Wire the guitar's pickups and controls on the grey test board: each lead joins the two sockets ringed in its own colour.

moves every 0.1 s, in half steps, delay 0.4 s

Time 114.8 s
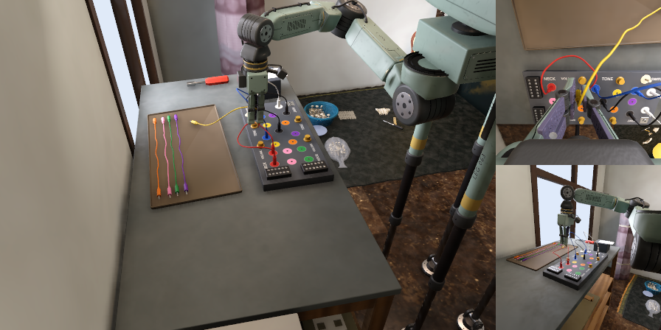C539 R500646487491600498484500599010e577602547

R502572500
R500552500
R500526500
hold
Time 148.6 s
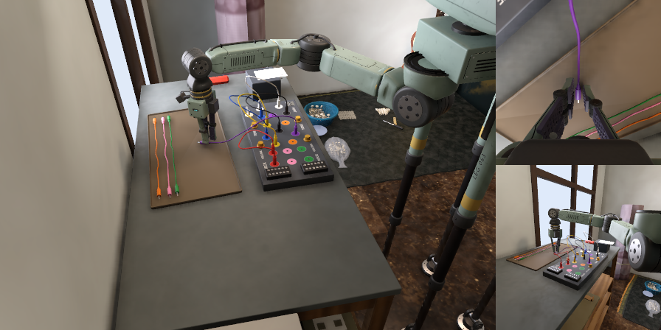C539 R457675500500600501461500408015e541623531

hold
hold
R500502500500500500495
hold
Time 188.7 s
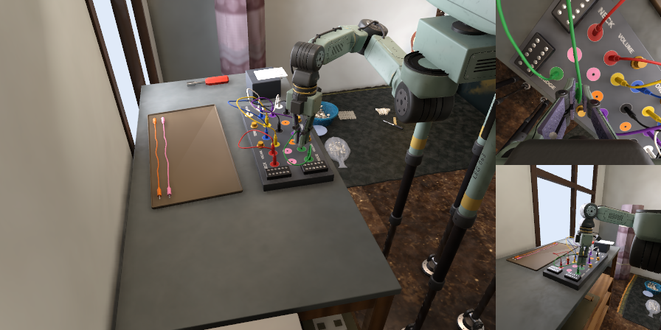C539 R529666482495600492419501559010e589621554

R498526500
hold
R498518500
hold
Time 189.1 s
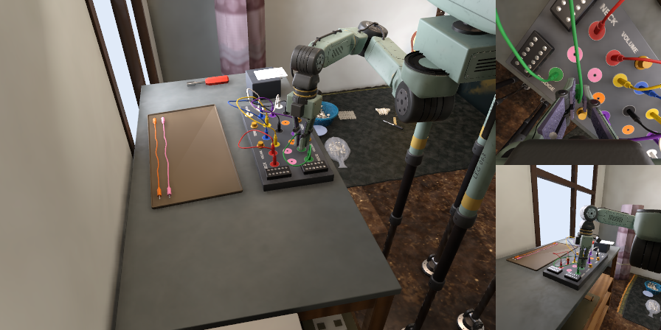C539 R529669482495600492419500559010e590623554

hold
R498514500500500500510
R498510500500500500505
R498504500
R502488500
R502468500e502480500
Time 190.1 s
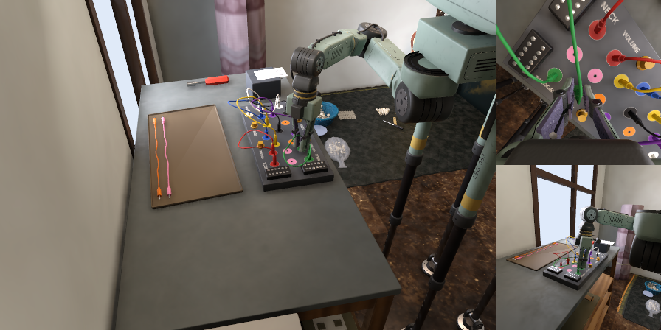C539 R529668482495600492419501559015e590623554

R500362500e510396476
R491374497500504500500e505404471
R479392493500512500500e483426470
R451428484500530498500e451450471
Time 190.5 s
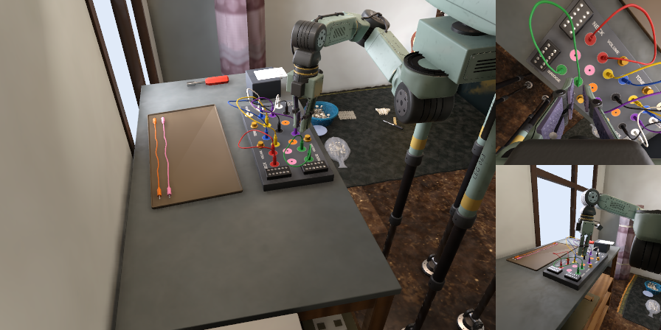C539 R529649482495600492419500559015e589614553

R421462476502548498500e414476469
R389488467502564498500e394480458
R370498462502576498500e384482446
R361502457502582498500e388472433
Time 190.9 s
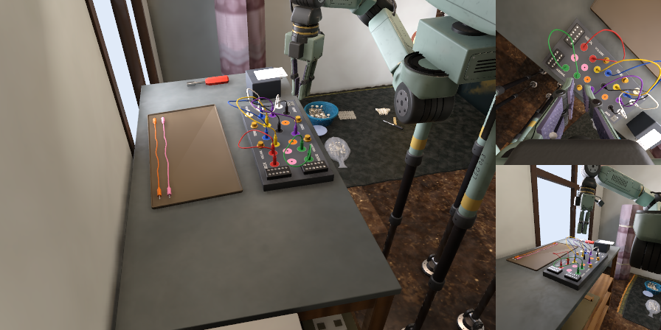C539 R526624481494600493423500564015e589595548

R363506457502584500500e393482426
R366522461502586500500e397498425
R368546460502588498500e405508424
R379572465500586498500e418514430
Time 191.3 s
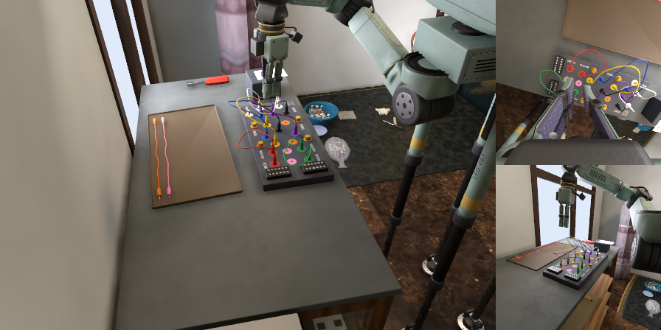C539 R502621474495600496462501592015e568590539

R390586469500582500500e427524435
R394592470500582500500e431534434
R394596469500582500500
R396596470500582500500
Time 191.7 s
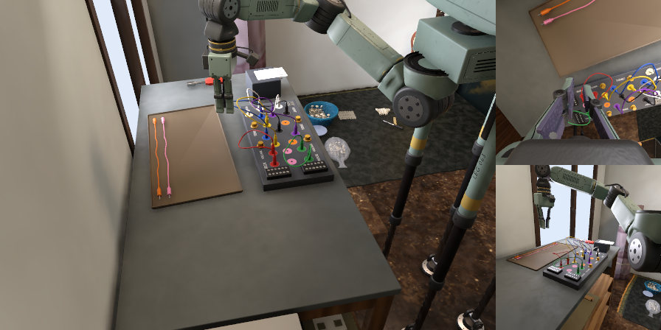C539 R475627465497600501522500597015e546588522

R396596470498582502500
R407588474498574502500
R420578479498562502500e456550418
R449562486500540502500
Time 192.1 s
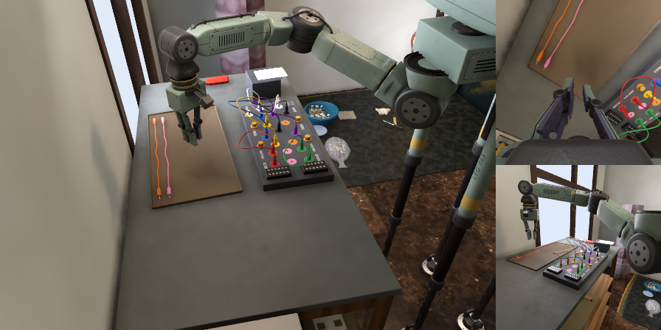C539 R453646458500600502573499568015e531595507

R472550492500522502500
R490530500
R496512503
R500502500500500502500
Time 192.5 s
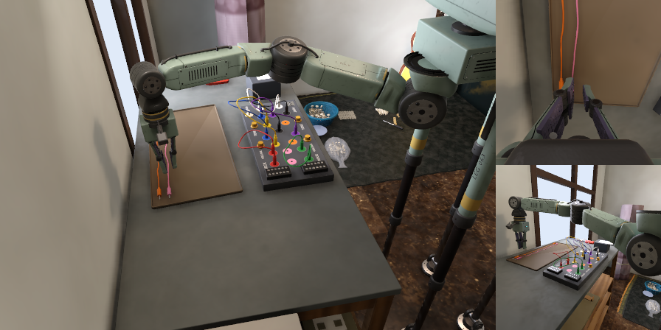C539 R435663453501600500597499526015e518607489

hold
hold
hold
R503512491
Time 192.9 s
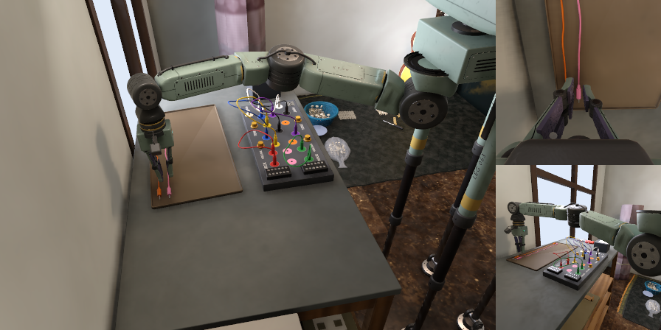C539 R433668452501600500598499520015e517611485

R503524481
R504534477
R505536481
R504534487
R501528496
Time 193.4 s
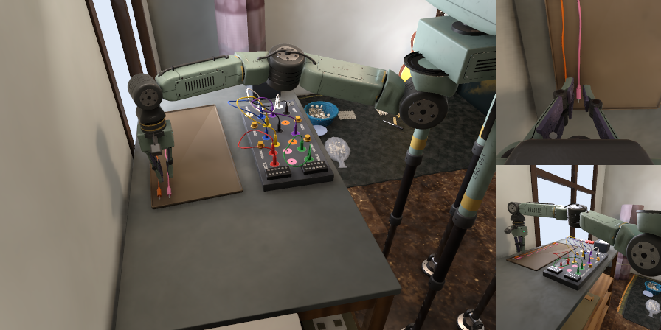C539 R433669452500600500598500520015e517612485

R500516500
hold
hold
R500502500500500500495
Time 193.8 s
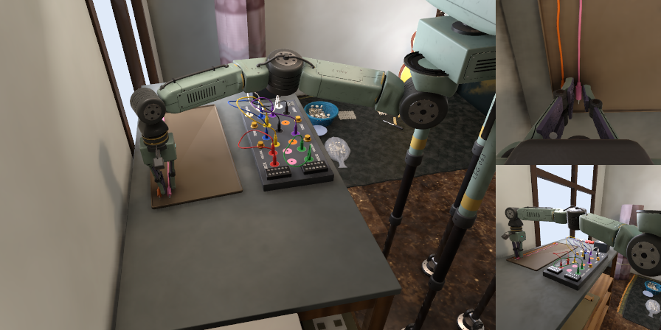C539 R434676448500600500598500520015e516615485

hold
hold
hold
R500502500500500500497
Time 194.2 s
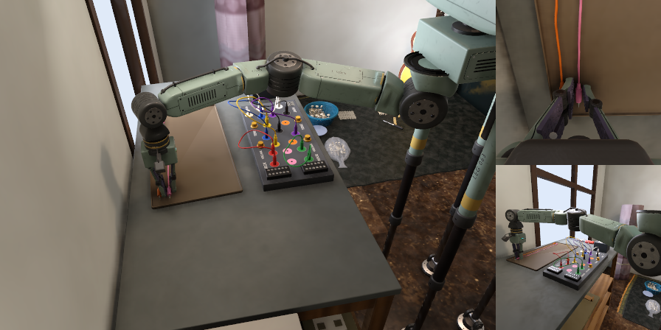C539 R434678448500600500598500520015e516616486

hold
R500498500
R500484500
R500466500e503478495
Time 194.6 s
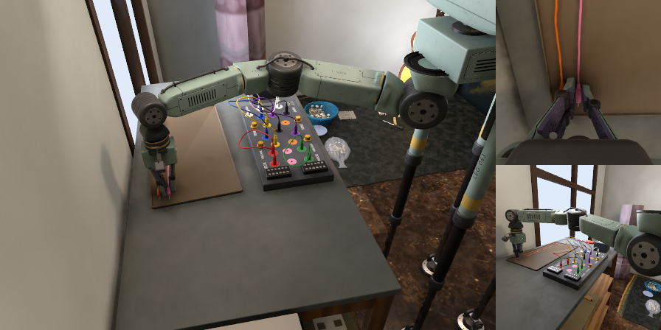C539 R434678448500600500598500520011e516616486

R500456500e503472491
R500458500
R500476500
hold
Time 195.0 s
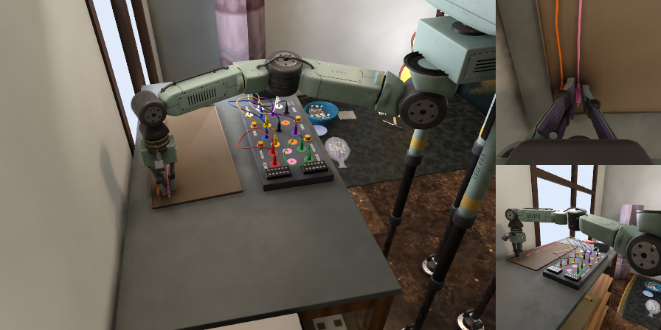C539 R434676448500600500598500520010e516616486

hold
R512484498500492500500
R526468500500484500500
R545452501502470502500
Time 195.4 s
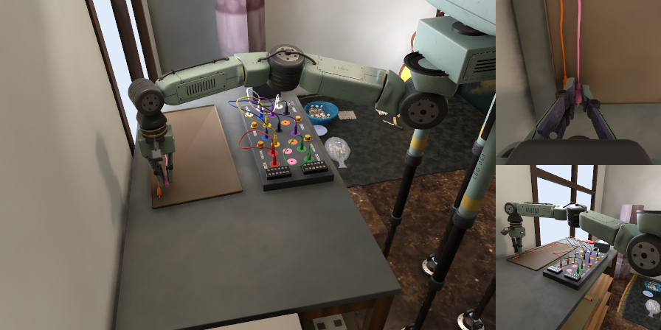C539 R434669448500600500598500520010e517611484

R563454500507456503500
R583476501513440506500e542454572
R600502502518424511500e550462585
R612516504521414515500e554488597
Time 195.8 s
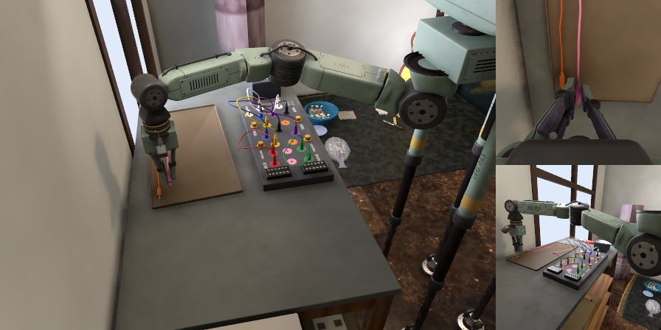C539 R438665448500600500596500528010e518609487

R612518504517414519500
R616520506514410524500
R619518507512408524500
R610518507508416523500e588504593
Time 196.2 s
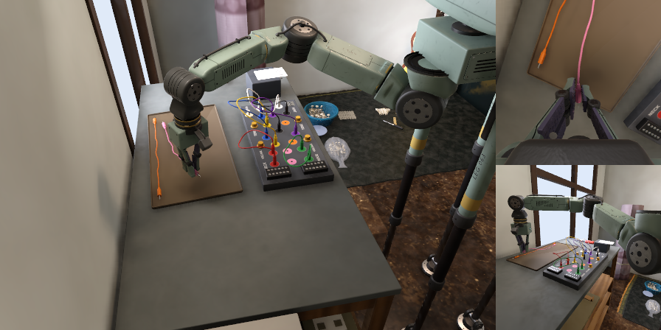C539 R456661448490599509572501569010e526600503

R592518505501428520500e584516580
R568520505500450514500e564522561
R545522503499472506500e538522536
R527518502e519512519
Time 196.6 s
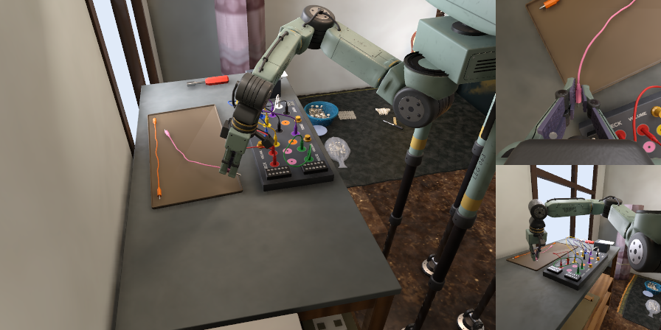C539 R481665450467594505516500599010e541600524

R516508501e509504509
R511492502499500496500e506494501
R511480502501500492500
R512478502503500483500
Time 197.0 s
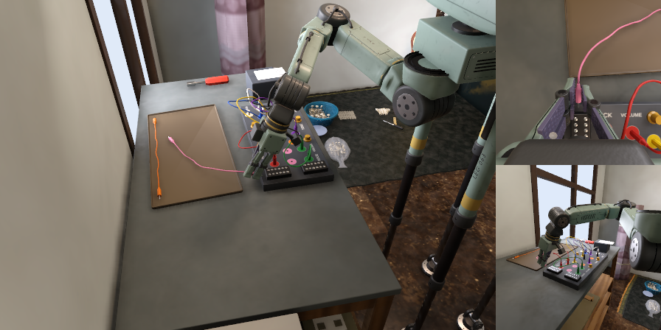C539 R494669450458591493484500599010e555604537

R516482501506500473500
R516488501506500465508
R514492502504500463490
R510478500504500475500
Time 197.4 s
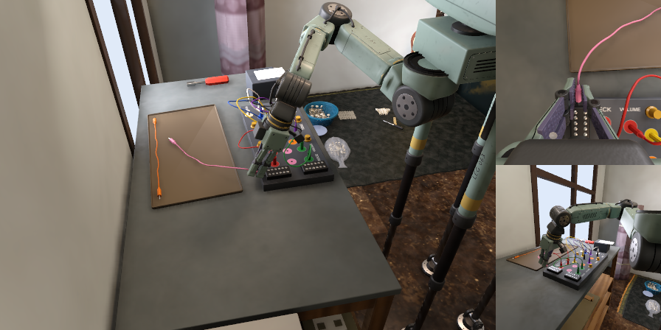C539 R496667451462592494484500599011e556602537

R504458501e495490493
R502434502502498498500e498502500
R505418503500494500500
R516434512500476500500
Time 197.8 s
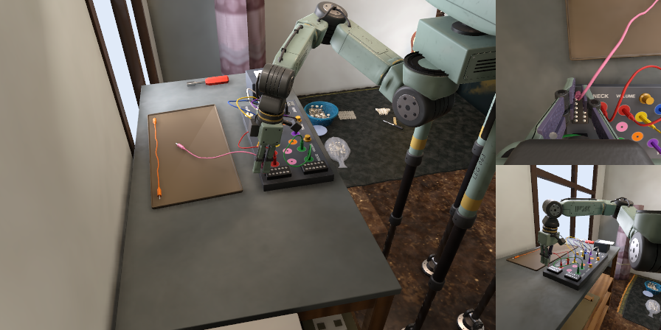C539 R499664451486599497484500599011e551600533

R534458521500454502500
R552482532498428502500e550534547
R566492542498408502500e564548557
R572494547496398503500e565564554
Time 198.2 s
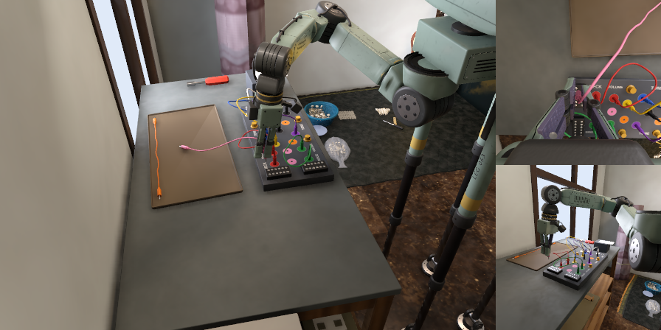C539 R501649452486599497476500597010e552599533

R568494544496402501500
R554506534498422500500
R538524522500446500500
R518550513500470500500
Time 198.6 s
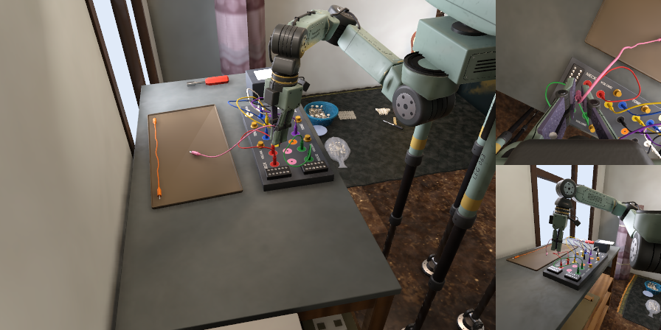C539 R514646461489599487424500566010e564609544

R505572507e513550508
R494572503e511540506
R491556506e509528505
R491532506
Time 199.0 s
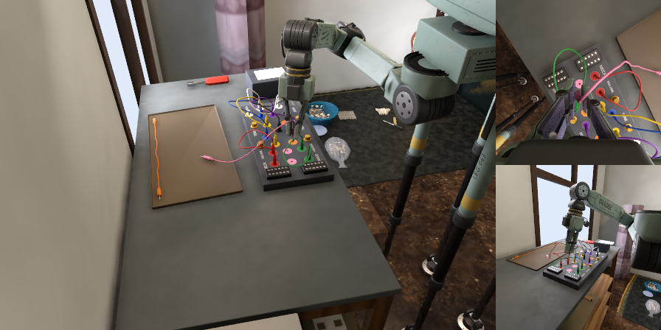C539 R522649466494598483404500529010e569620548

R496510503500500500500
hold
hold
R500500500
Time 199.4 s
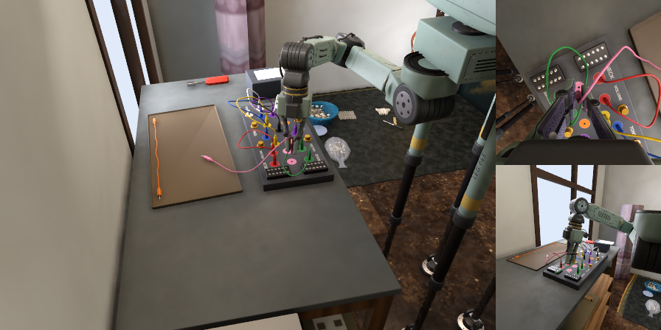C539 R521662467495598482404500527010e571629550

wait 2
R500508498
R499516496498500500500
R499518496
R500516498498500500500
R500516500
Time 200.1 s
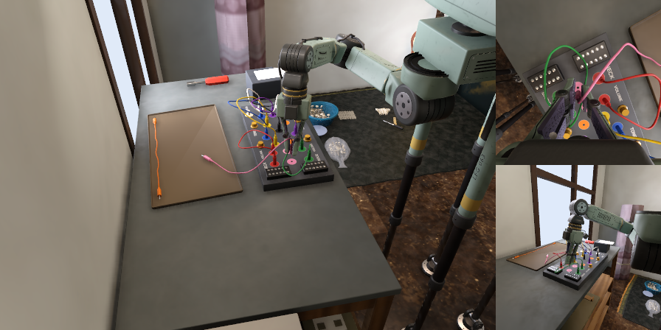C539 R521662467495598482404500527010e571630550

R500518500
R498518500
R498520500
R498522500
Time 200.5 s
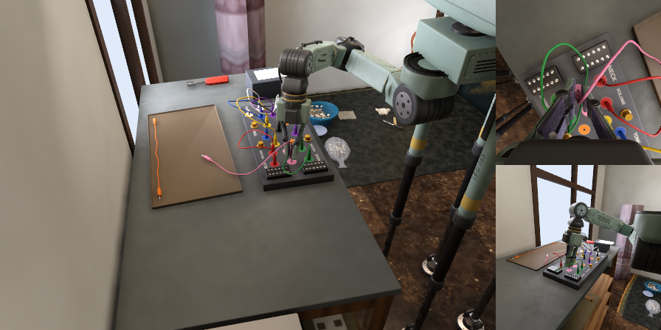C539 R521666467495598481404501527010e572634550

R498526500
hold
hold
R498518500
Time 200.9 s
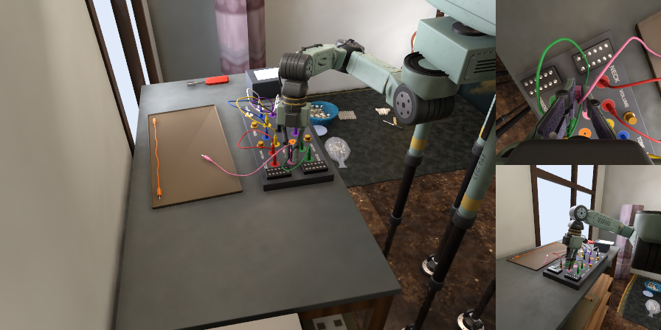C539 R521669467495598481404501527010e572635550

R498518500500500500510
R498514500500500500505
R498510500
R500494500500498500500
R500488500
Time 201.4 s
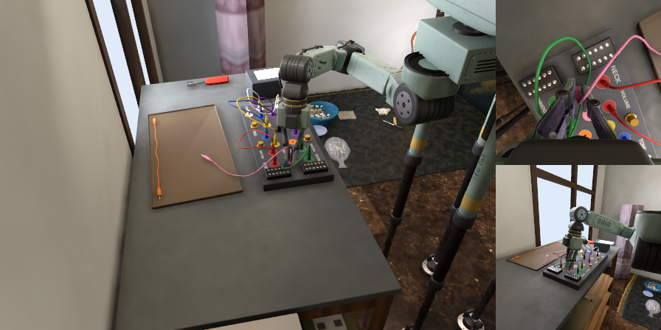C539 R521670467495598481404500528010e573636550

R500472500
R500448500e491462497
R500414500
R500388500
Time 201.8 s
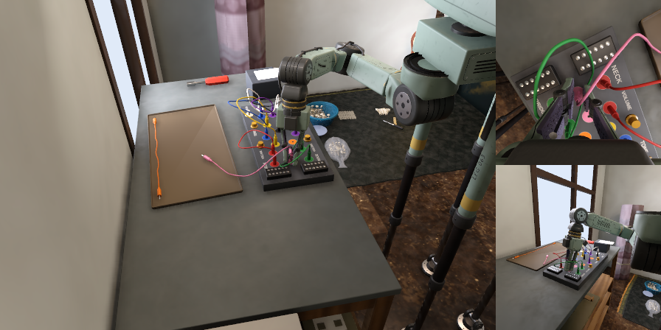C539 R521671467495598481404501527015e573636550

R500370500e496396490
R500364498e504380485
R492370501500498500500e511382480
R480390503502492498500e502400473
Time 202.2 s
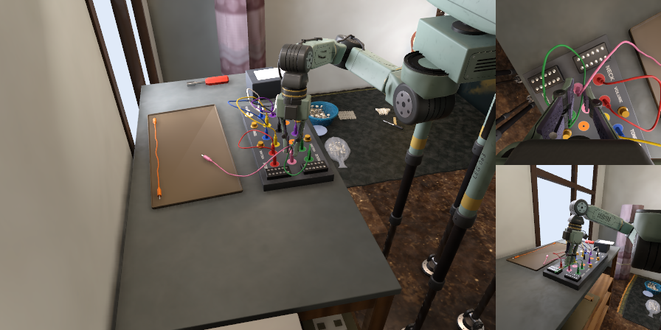C539 R521660467495598481404500527015e571629550

R449426508504482497500e473440470
R415458514504472499500e439476463
R386484520506462499500e418496456
R368498523508454501500e423480448
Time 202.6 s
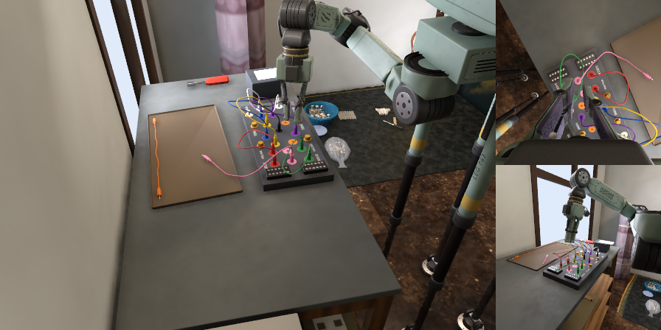C539 R520632467495598481403500526015e571607547

R368516523511450502500e426482443
R378532522511450504500e427506447
R398568519511450506500e437532463
R419602515511450506500e462528480
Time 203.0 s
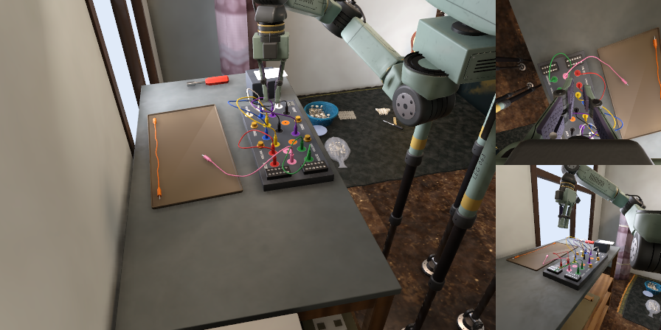C539 R504621470500599484400501507015e560599539

R435626512509450507500e474536492
R445632511509450507500e475550496
R451630510507452507500e475560498
R457618507505458507500e482558499
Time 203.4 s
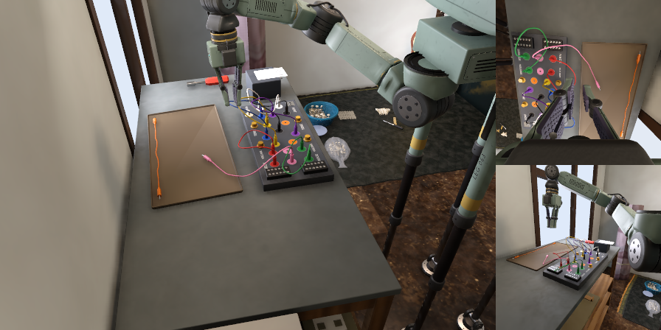C539 R479628473504599491404501472015e545600528

R470594505505472505500e488548500
R486566504503486504500e497534505
R496532501
hold
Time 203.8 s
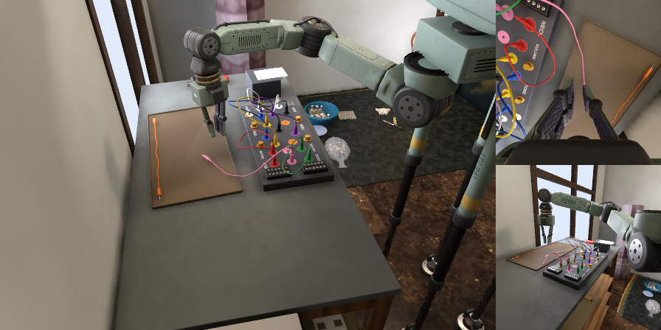C539 R467653476503600498420501440015e539609526

hold
hold
hold
R493512509500504502500
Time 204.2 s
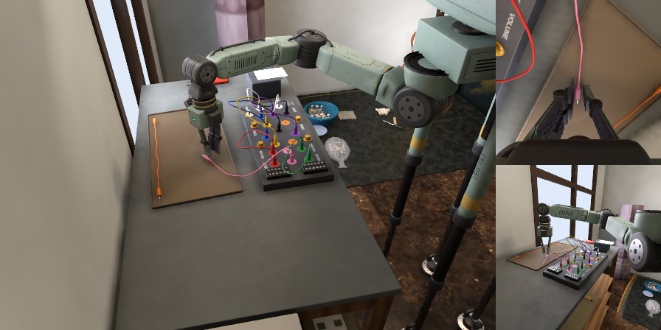C539 R463668476501600500429500430015e538616526

R486526516500508502500
R485536519500512500500
R484536515500510500500
R489532510500506500500
R496528503
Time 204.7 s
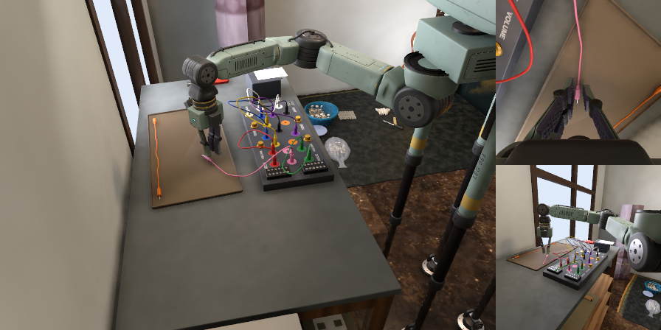C539 R462669477500600500428500430015e538617526

R500518500
hold
hold
R500504500500500500495
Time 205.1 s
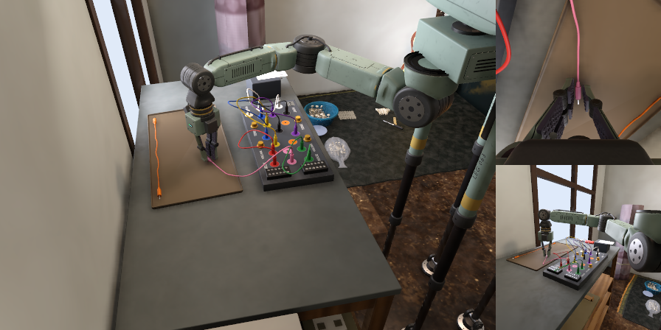C539 R459676480500600500424500435015e537621526

hold
hold
hold
R500500500e500492500
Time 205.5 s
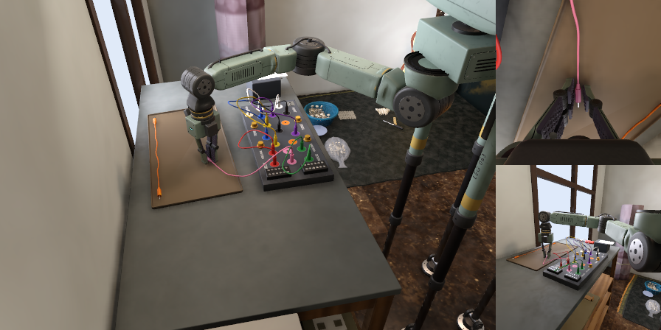C539 R459678480500600500424500436015e537622526

R500484500e502484500
R500466500e502476498
R500456500e499478496
R500460500
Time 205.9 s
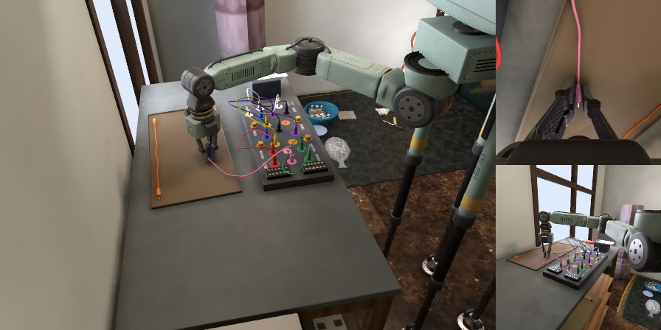C539 R459678480500600500423500436011e537622526

R500476500
hold
hold
hold
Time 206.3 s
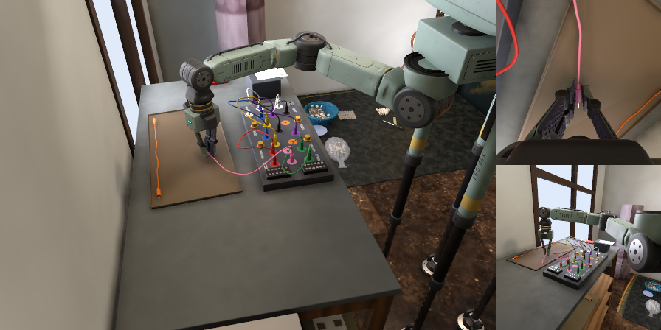C539 R459670480499600500424500436011e537617526

hold
R510486500500512500500
R520470501500526498500
R537446504498548498500
R547434505493566497500e534464525
R548438507487584496500e544466531
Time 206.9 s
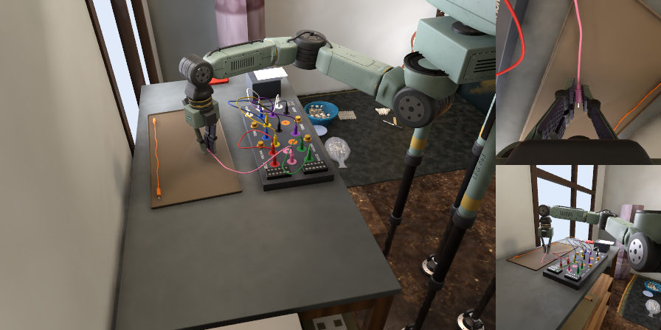C539 R459669480500600500424500436011e537617526

R539454506483594497500e546478533
R533468505478600500500e555488540
R529476503476600504500e564494544
R529480503477602508500e572494545
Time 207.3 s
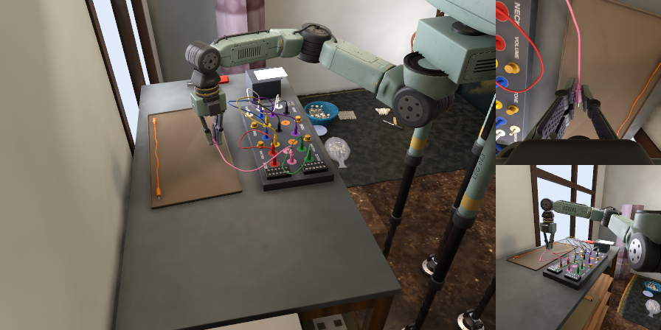C539 R468658481500600497405499470011e544610531

R529482501478600512500e578488542
R529484501480598515500e581478536
R527484502482596517500e577466524
R524494500489586518500
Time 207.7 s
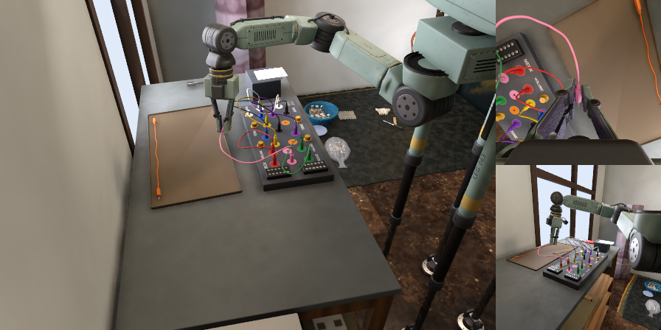C539 R475651482491598484409499541011e557608540

R520512499492568515500
R516548499495544509500
R512582502496522503500e509516509
R509598503e502532512
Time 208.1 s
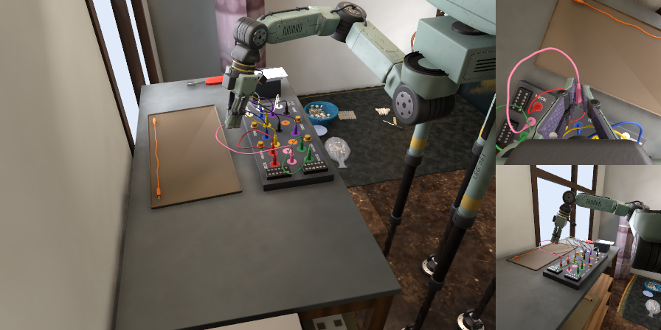C539 R480648482470594484451499587011e570604545

R509598503500502500500e498536511
R510572500
R512550500
R511522502
